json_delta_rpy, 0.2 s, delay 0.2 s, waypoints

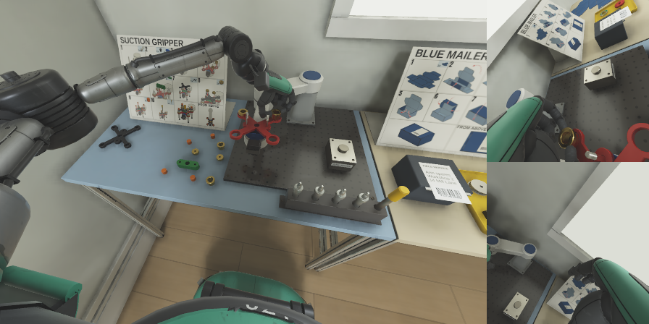R 478 -213 498, 0 0 -100, 100 0 0, 96, tips 15 -12 123, 21 106 124, 4 106 125, -13 107 122, -28 104 102. L 568 14 147, 3 0 -100, -49 87 -1, 12, tips 18 -28 106, 18 -65 108, 7 -45 63, -10 -43 56, -22 -42 51. Base. Head 11 45. Camera 139 15 481, 59 14 -80, 19 -98 -3

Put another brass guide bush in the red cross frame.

{"right": {"position": {"x": -0.1, "y": 0.2, "z": 0.0}, "rotation": {"roll": 0.3, "pitch": 0.1, "yaw": 0.0}}, "left": {"position": {"x": -0.9, "y": 0.8, "z": -2.6}, "rotation": {"roll": 0.0, "pitch": 0.3, "yaw": 0.0}, "grip": 0.00, "thumb": {"thumb_x": -0.4, "thumb_y": -3.8, "thumb_z": -2.2}, "index": {"index_x": 1.2, "index_y": 6.1, "index_z": -2.4}, "middle": {"middle_x": 0.0, "middle_y": -0.2, "middle_z": 0.7}, "ring": {"ring_x": -0.1, "ring_y": -0.2, "ring_z": -0.3}, "little": {"little_x": 0.5, "little_y": 0.4, "little_z": 0.1}}, "base": {"forward": 0.3, "left": -0.3, "turn_left": 0.0}}
